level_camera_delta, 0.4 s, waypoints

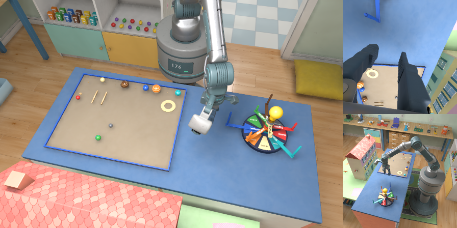R 140 834 534, -1 100 -4, -39 -4 -92, 51. Base. Camera 1009, -1 83 56, 100 1 0

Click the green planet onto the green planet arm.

R372530497497500502497 B500500500
